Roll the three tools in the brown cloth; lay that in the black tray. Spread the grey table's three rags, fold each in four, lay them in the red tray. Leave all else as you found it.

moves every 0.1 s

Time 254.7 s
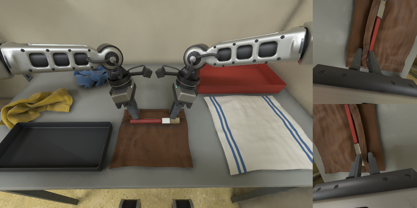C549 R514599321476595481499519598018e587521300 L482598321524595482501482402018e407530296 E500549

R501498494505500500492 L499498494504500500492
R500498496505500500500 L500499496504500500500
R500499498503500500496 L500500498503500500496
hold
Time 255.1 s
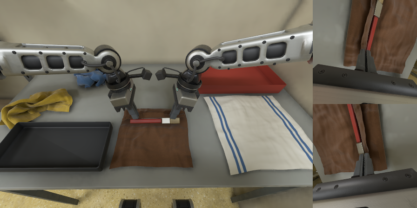C549 R514598320476596487499514599002e589519299 L482598320524596487501487401002e405529295 E500549

R500501500500500500497 L500500500500500500497
hold
R500500500
hold
R500499501500500500508 L500499501500500500508
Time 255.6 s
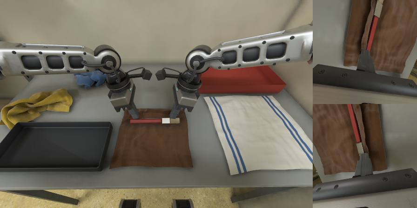C549 R514598320476596487499514599000e589519299 L482598320524596487501486401000e405529295 E500549

R499498502501500500500 L500497503501500500500
R499496504503500500507 L501495505503500500510
R499495506505500500500 L501495506505500500500
R499495508505500500508 L501496507506500500507
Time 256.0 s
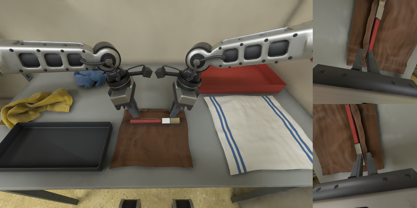C549 R514596322476597491499509600020e589518298 L482596322524597492501491400019e405528295 E500549

R499498508505500500500 L501498508506500500500
R499500509506500500504 L500501509505500500505
R500503508505500500500 L500503508504500500500
R500504506504500500500 L500504506504500500500
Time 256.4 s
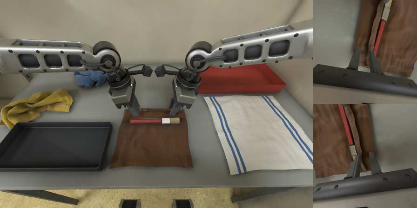C549 R514597325476597498499501600024e588517298 L482596325524597499501499400024e405528295 E500549

R500505503 L500505503
R500505501 L499505501
R500506501 L500506500
R500507500 L500506500
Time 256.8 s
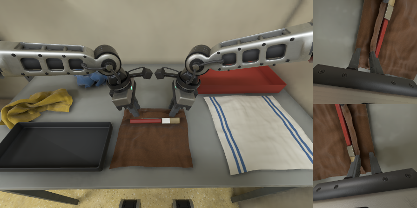C549 R514599326476597500499500600024e588518299 L482599325524597500501500400024e405529295 E500549

R500506500 L500506500
R500505500 L500505501
hold
L500501500
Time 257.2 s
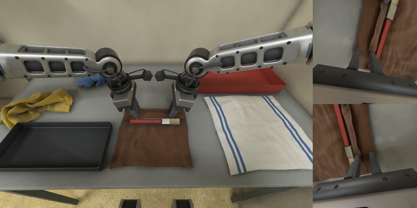C549 R514601326476597500499500600024e588519299 L482600326524597500501500400024e406530295 E500549

hold
hold
R500501500 L500501500
R500502500 L500502500
R500503500 L500503500
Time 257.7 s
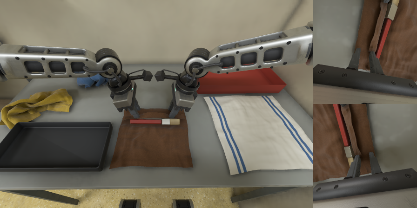C549 R514601326476597500499500600024e588519299 L482601326524597500501500400024e406530295 E500549

R501504500
hold
hold
R500504499500500500496 L500503500500500500496
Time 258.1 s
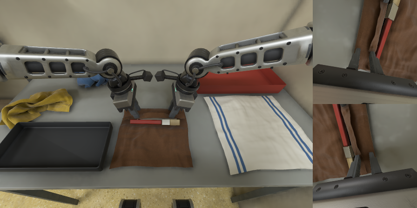C549 R514601326476597500499500600024e588519299 L482601326524597500501500400024e406530295 E500549

L500503499
R501504498499500500496 L500502499500500500496
L500502499
R501504497499500500496 L499503499500500500496
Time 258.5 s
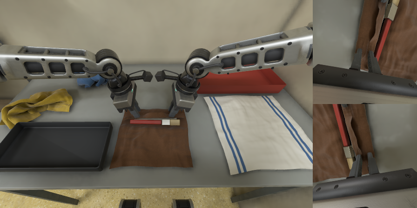C549 R514601326475597500499499600013e588519299 L482601325525597500501500400013e406530295 E500549

hold
R500504498499500499497 L499503499500500500496
hold
R501504499499500500497 L500503500500500501497
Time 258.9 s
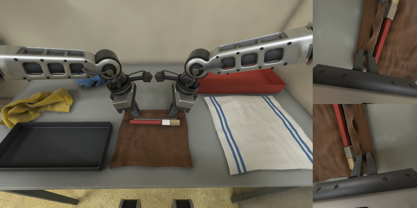C549 R514601326476597500499500600004e588519299 L482601325525597501501500400003e405530295 E500549

R501504499
R501504499500500500497 L500502500500500500497
hold
hold
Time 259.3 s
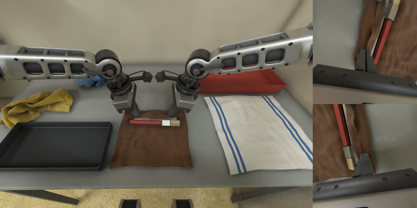C549 R514601325475597501499499600000e588519299 L482601325525597501501501400002e405530295 E500549

hold
hold
L499503500499500500505
hold
hold
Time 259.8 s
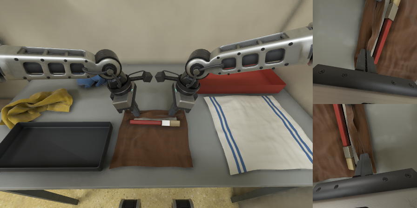C549 R514601325475597501499499600000e588519299 L482601325525597500501500400002e405530295 E500549

hold
hold
R500501499 L500500501
R501497499 L500497501
R500494500 L500494501
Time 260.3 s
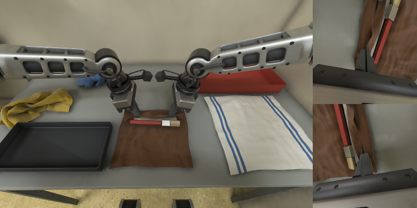C549 R514600325476597500499500600000e588519299 L482600325525597500501500400002e405530295 E500549

R500491500500500500510 L500492501
R500490501500500499500 L500492501
R501490502500500499519 L500493502
R501491503500500499500 L500493502
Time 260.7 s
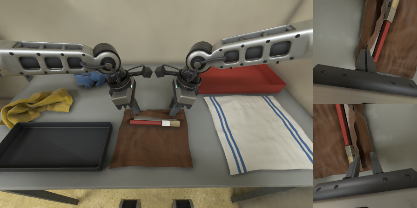C549 R514596325477597500499500600027e589517298 L482597325525597500501500400002e405529295 E500549

R502492503500500498513e499498500 L500493502e501493501
R502493503500500498500e497492500 L500494502
R502495502 L500496502
R501497501500500499500
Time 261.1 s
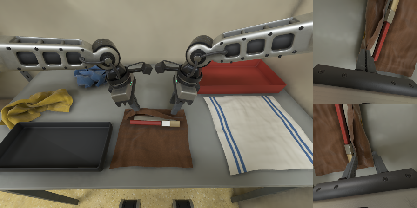C549 R515593327479598500499500600041e588515298 L482595326525597500501500400002e405527295 E500549

hold
hold
hold
L500499503499500500500
L500499506498500500500
